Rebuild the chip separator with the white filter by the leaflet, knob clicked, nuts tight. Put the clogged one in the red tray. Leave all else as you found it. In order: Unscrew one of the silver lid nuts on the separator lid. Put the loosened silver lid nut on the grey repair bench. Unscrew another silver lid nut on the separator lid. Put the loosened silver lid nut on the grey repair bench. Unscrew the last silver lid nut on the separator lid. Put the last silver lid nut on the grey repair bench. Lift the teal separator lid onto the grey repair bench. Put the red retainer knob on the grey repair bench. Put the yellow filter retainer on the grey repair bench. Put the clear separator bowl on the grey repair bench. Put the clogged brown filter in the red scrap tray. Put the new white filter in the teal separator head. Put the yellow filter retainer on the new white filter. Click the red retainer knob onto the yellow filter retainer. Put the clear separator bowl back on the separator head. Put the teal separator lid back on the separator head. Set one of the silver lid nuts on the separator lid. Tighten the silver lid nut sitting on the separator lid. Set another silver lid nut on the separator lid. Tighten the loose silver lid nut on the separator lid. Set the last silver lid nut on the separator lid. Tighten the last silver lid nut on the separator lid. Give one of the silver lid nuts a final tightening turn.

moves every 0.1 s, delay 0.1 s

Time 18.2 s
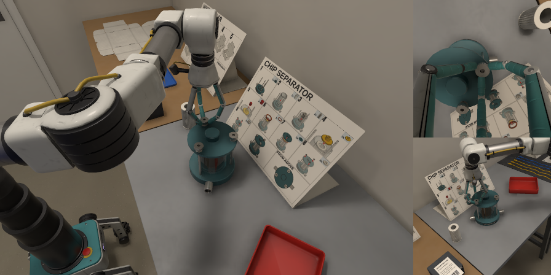C546 R491637397500600500540500592022t500483698i515510699m485507699e453565313

R497498501500417500500
R497498501500417500500
R497498501500417500500i481484491m526490490e501508501
R497498501500417500500
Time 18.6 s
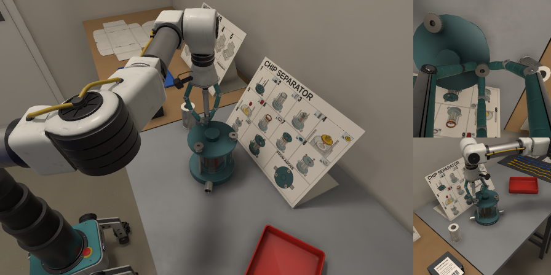C546 R491637397500600500454500589022t500483698i515510699m485507699e454567312

R497498500500417500500e501504500
R496498500500417500500
R497498500499417499500i480486491m524491490
R497498500499418499500e500505499
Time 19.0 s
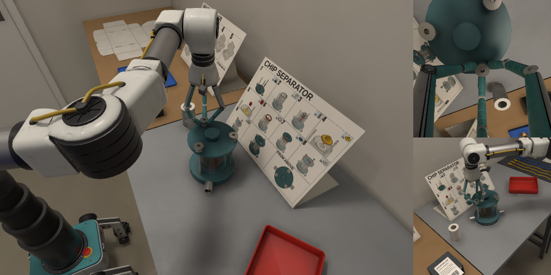C546 R491637397500600500402500519022t500482698i516509699m486508699e454568313

R497498499500418499500
R497497499500418500500
R498498499500417500500e501504501
R498498499499421500500
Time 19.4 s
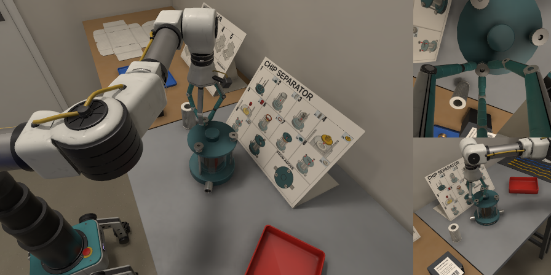C546 R491637397500600500423500436022t500482698i516508699m486508698e454570312

R498498500500442500500
R499497500500466500500
R499498500i478487491m522490491
hold
